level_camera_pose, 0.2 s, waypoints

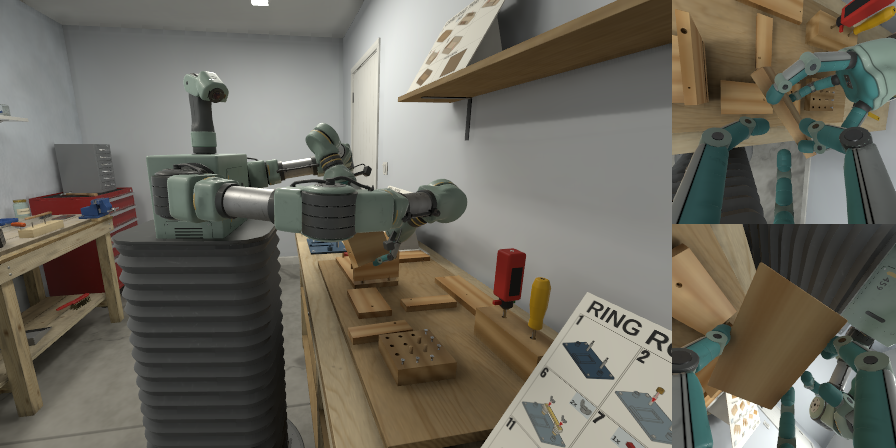R 79 226 827, -63 50 60, -36 -87 34, 99, tips 0 -70 146, 43 30 148, -40 29 147. L 47 183 856, 36 87 -34, 64 -49 -60, 40, tips 0 28 147, 24 -14 146, -24 -14 147. Base. Camera 462, 0 22 97, 100 1 0
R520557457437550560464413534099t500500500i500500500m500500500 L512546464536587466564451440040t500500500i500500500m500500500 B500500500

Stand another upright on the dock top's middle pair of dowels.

R520556457437550560464413534083t500526501i494482499m503484499 L515551462534587465564451441040t500499499i501500500
